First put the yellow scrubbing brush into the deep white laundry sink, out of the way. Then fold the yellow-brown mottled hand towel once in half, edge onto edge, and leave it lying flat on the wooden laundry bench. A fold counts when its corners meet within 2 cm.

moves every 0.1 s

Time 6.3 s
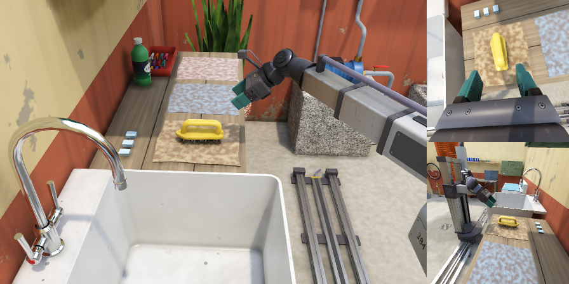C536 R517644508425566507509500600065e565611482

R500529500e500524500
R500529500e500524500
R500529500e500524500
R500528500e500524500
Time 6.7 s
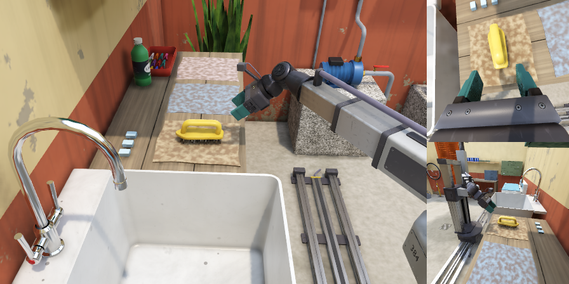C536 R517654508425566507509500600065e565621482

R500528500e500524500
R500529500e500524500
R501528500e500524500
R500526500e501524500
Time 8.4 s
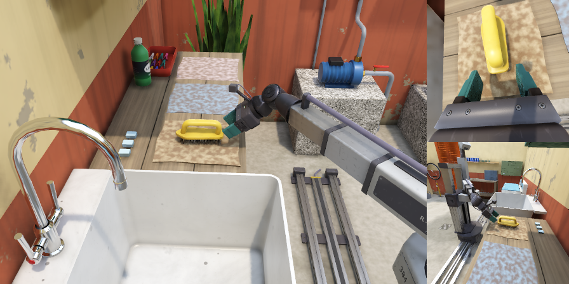C536 R509672509423564505507500600063e560640484

R474499503500498500487
R478499501
R485500501
R492500500
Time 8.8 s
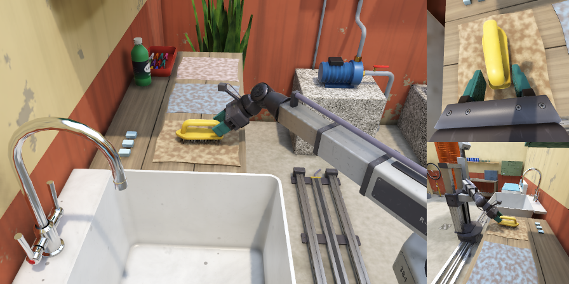C536 R502671510423564504505500600052e553640486

R496500500
hold
R500500500500501501460
R500500500500500501460
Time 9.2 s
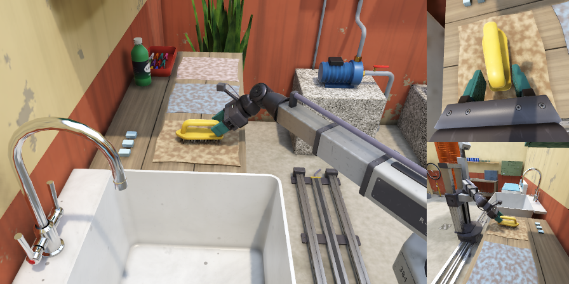C536 R501672510423564505506500600052e552640486

R500500500500500500460
hold
hold
R500500500500500500460
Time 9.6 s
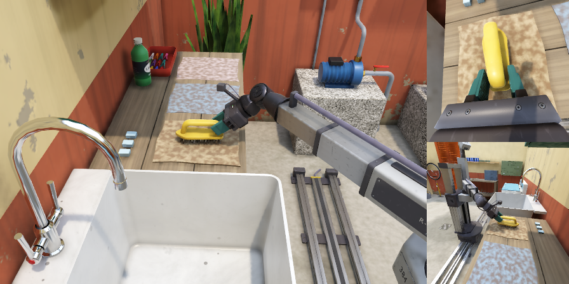C536 R501672510423564505506500600033e552641486

R500500500500500500462
hold
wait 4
R500498500
R500492500e500491500
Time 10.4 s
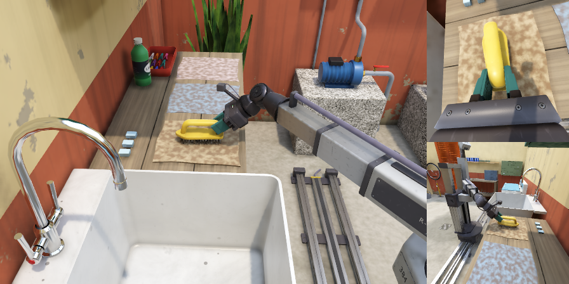C536 R501671510423564505506500600026e552640486

R500483500e501484500
R501474500e502478500
R501468500e503475500
R500469500e502475500
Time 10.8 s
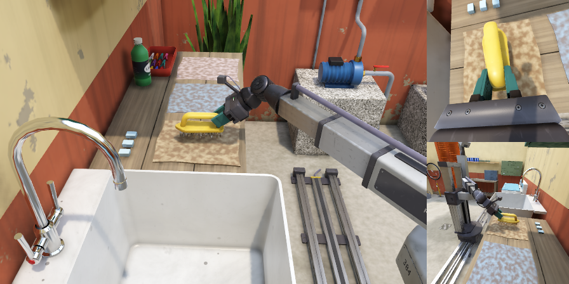C536 R501663510422563505506500600026e552633486

R500470500e501476500
R500472500e500476500
R500477500e499476500
R500486500e498483500
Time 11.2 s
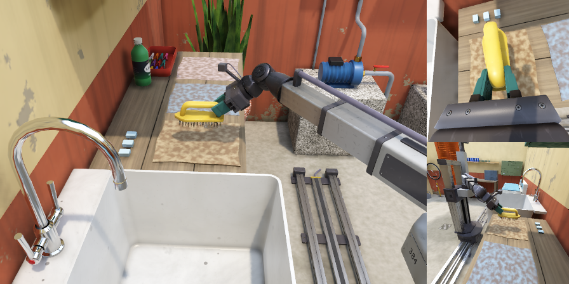C536 R501653510423563505506500600026e552623486

hold
R500500500
hold
hold
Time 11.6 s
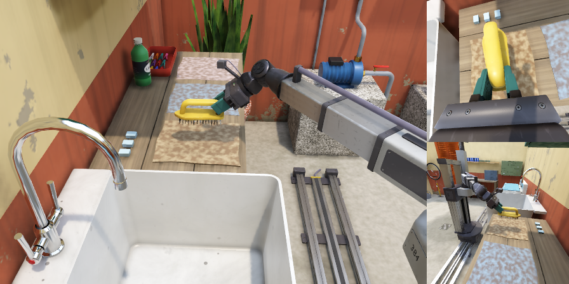C536 R501652510423564505506500600026e552621486

R501499488500497500500
R501499475500494500500
R502499459500490500500
R503499448500487500500
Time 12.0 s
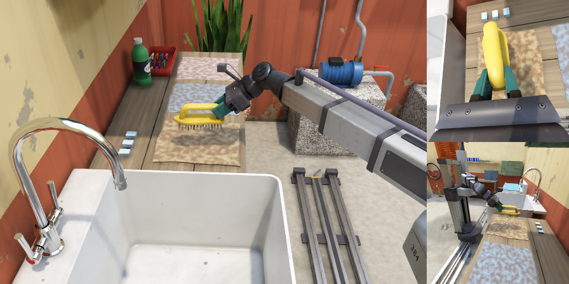C536 R501652501423564499499500600026e552621481

R503499441500485500500
R503499440500484500500
R503499440499484500500
R504499440499484500500
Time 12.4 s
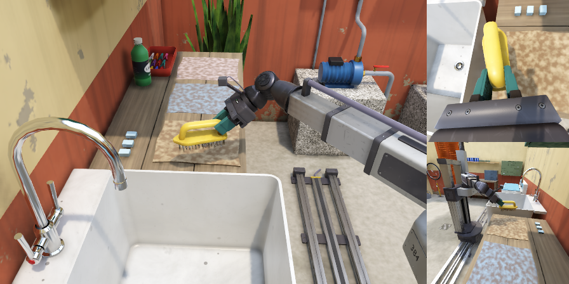C536 R502652478425564484478500598026e554621466

R504500439500484500500
R504500439500484500500
R503499440500485500500
R503500440500484500500
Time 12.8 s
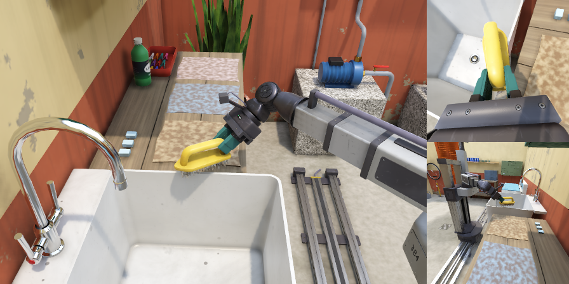C536 R504652454430564468459500591026e554621451

R504505443502485496500
R505511446504485492500
R505515450507487490500
R505517454509487488500
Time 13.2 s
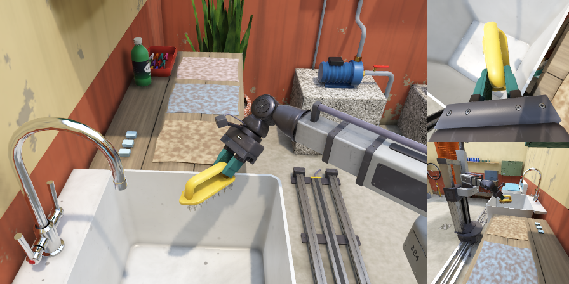C536 R505656433443571459442499581026e551621436

R505517461510488488500
R505516467510489488500
R505515473511490488500
R504514477512490488500
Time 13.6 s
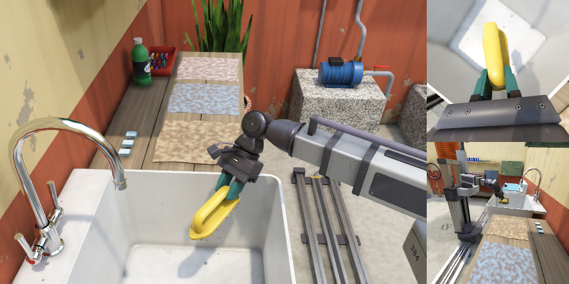C536 R507662419462585463430499571026e546621422

R503513482512490488500
R503511486513492489500
R503511489514495489500
R503509492514498488500
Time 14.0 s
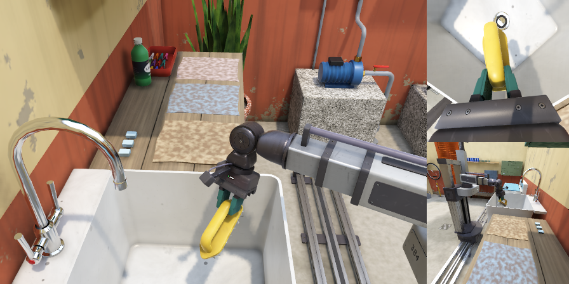C536 R508667413480595477422499563026e540621412

R503507496514499488500
R502505499514500488500
R502503501512500491500
R501501501509500493500
